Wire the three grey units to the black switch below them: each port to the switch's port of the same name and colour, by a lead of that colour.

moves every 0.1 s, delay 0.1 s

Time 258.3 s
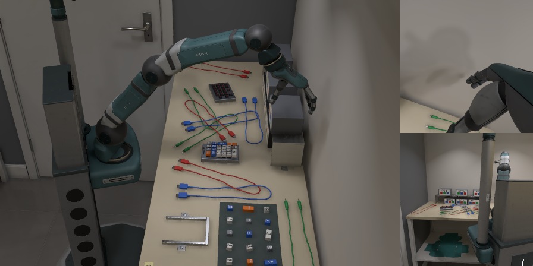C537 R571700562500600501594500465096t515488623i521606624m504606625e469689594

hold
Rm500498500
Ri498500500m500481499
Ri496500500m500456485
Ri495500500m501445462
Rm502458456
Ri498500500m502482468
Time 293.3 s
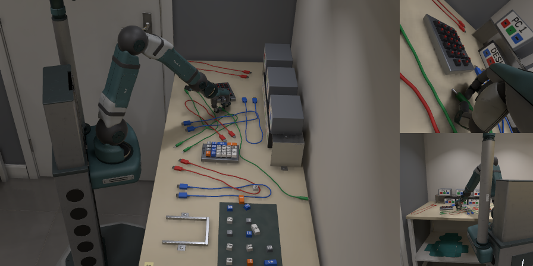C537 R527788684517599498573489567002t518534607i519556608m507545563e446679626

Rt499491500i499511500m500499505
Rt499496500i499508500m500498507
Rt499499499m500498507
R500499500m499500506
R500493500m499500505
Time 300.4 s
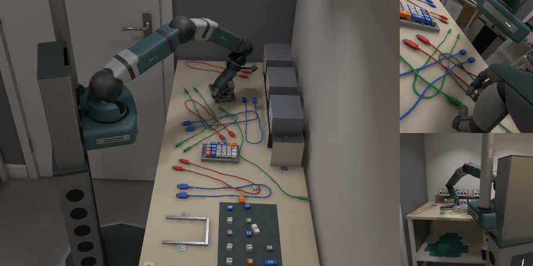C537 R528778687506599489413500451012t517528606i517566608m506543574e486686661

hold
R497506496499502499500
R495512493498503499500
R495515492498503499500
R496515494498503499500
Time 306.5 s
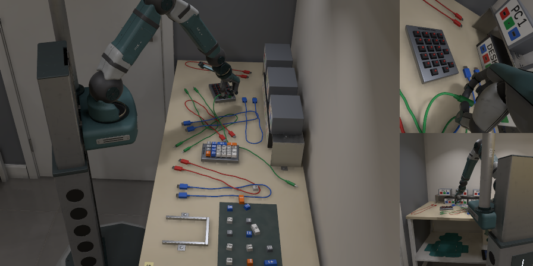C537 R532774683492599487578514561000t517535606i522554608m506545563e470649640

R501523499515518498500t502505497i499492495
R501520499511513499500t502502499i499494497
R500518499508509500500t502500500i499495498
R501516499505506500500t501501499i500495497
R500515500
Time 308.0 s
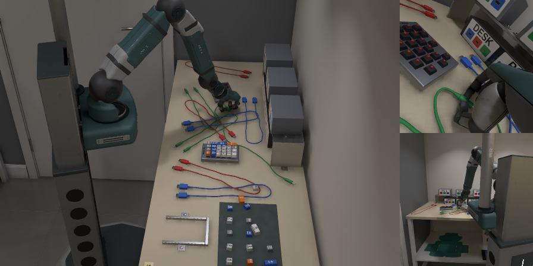C537 R533790684497599510592499540001t519534606i519554608m506545563e478658644

R500501501486478492500
R499501501486476490500
R499501501486476488500
R499501500486476487500
R499502500487476485500t500501499
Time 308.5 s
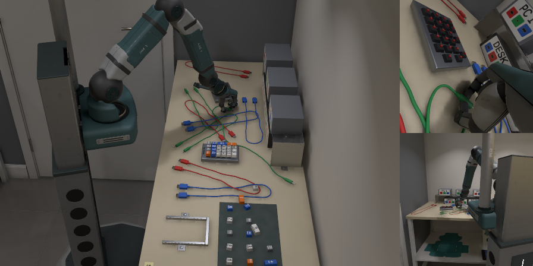C537 R534789684516598488568499573001t519534607i519554608m506545563e477658646

R499502500488477483500
R498502500489478482500i500496498m500500501
R498502500490479480500t499501499
R499502499490480478500
R499503499492483478500
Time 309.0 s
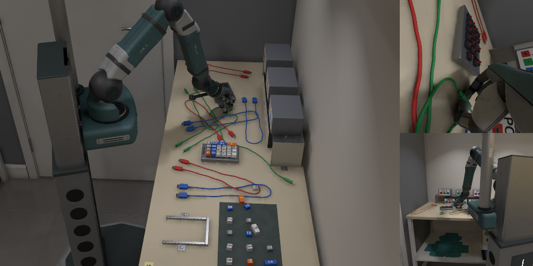C537 R535788684547586482538498593001t519534606i519555608m506545564e477659647

R499503499494486479500
R499502500495489482500
R500502500496492486500
R500502500498496491500
R500502499499498496500
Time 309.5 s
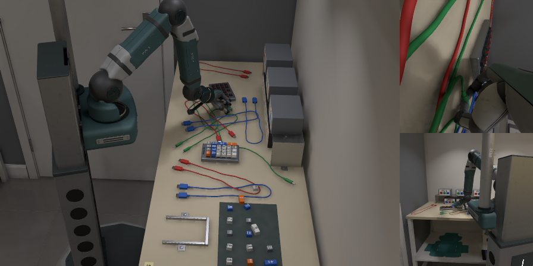C537 R536788684576564488516500599001t518534606i519555608m506545564e479664651

hold
hold
hold
Rt500505498i502491495m500500501
R500501499t501509495i503487492
R500496499t501512494i503485490
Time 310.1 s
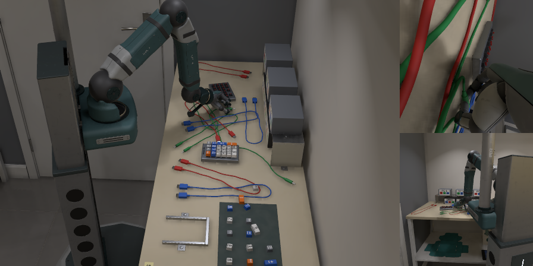C537 R536788684578562489514500599001t518534606i519555608m506545564e480665651

R500490500t501513493i503484490m500500499
R500481500t500511494i503486491
R500478500i503487492
R501479500t501510495m500501499
R500484500
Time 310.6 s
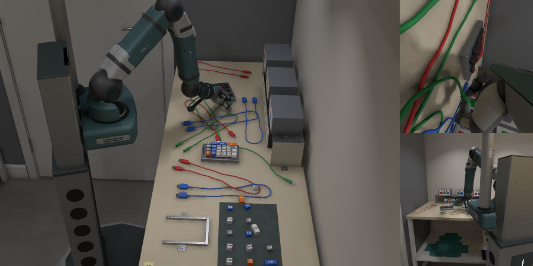C537 R536780684578562489514500599000t518534606i519554608m506545564e477660649

R500490500
hold
hold
hold
R504495496496500502500
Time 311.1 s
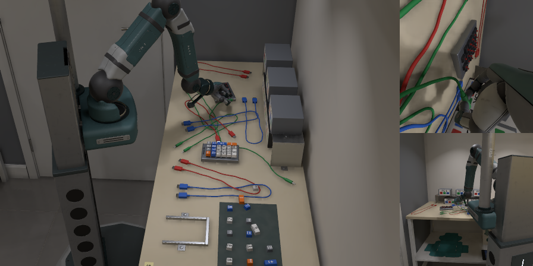C537 R536777684578562489514500599000t518534606i519554608m506546563e474656647

R508490492492500505500
R512489487487500509500t501511494i503486491
R515493483483499513500
R518497480481499516500t501512494i503485490
R519500479480498518500
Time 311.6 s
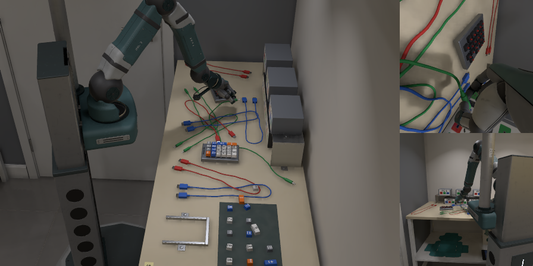C537 R541774678569569476511522597000t518534606i519554608m506546563e471650642

R520506478481497519500
R521512478483497518500
R525518483488498514500
R528520489493500508500
R526516495497502504500
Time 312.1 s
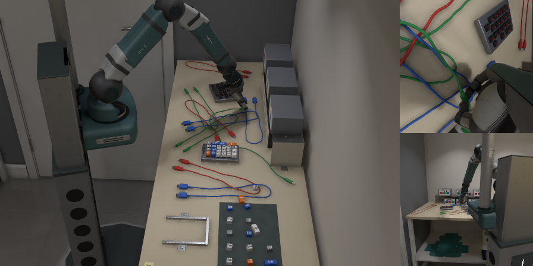C537 R551779668549576459497549587000t518534606i519554608m506546563e477655639

R522510497
R513505499
hold
hold
hold
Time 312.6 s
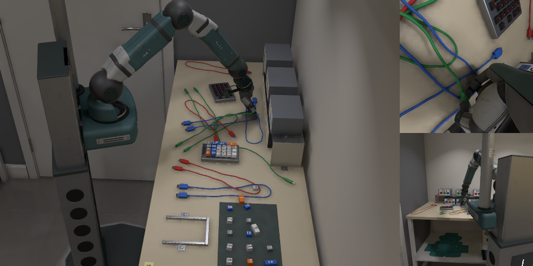C537 R559783666547577456498550586000t518534606i519554608m506546563e484662640

R503499500501501499500
R507499499501501498500
R508500499501501498500
R507500500
hold
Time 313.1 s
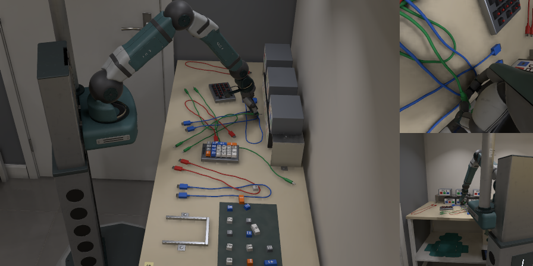C537 R561783666548576457500549587000t518534606i519554608m506546563e485663639

R502499500
hold
hold
R502501500
R504501500
R505501500499500501500
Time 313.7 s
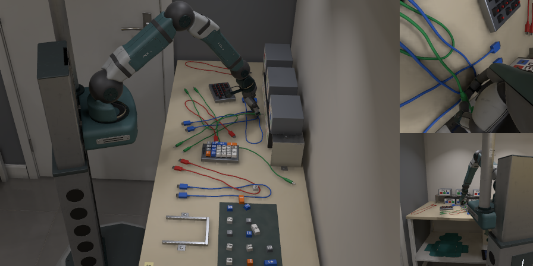C537 R563783666548576457500549587000t518534606i519554608m506546563e485663639

R504500500
R504500500
R503500499
R503500499
R504500500500501500500
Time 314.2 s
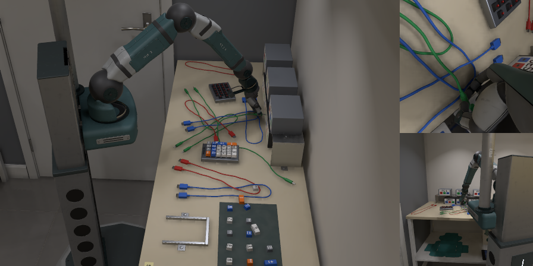C537 R564783666548576456500550587000t518534606i519554608m506546563e486665639

Rt501511495i502486491
Rt501509496i502488492
Rt501510495i502487491
R501500500t501512494i503486490
Rt501513493i503485489
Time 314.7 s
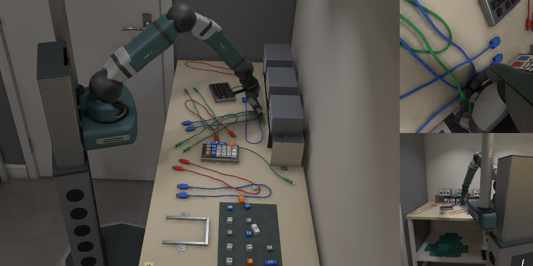C537 R565783666547576456500550587000t518534606i519554608m506546563e487665639

hold
hold
R503498500
R505496501
R506496500
